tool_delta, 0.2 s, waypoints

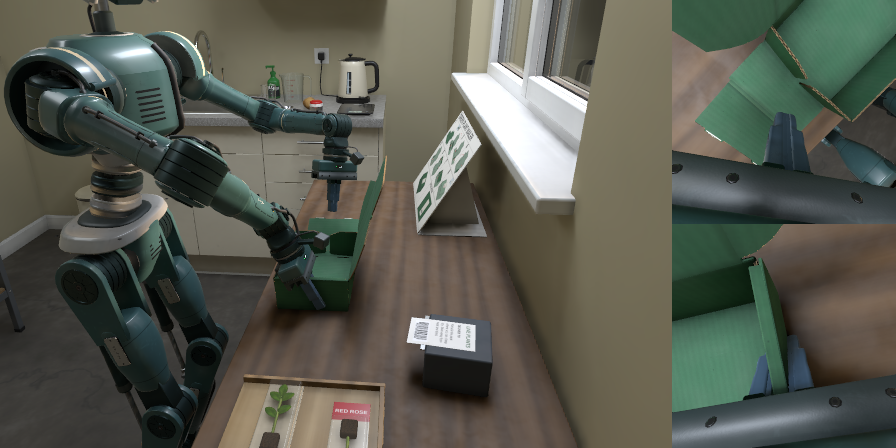R -46 595 916, 45 89 -5, -12 0 -99, 9. L -18 501 1219, -8 96 -25, -89 -18 -42, 0. Base. Camera 618, -1 41 91, 100 2 0

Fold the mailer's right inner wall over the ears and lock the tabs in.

R500500502500501500497 L488491497497507483500 B500500500
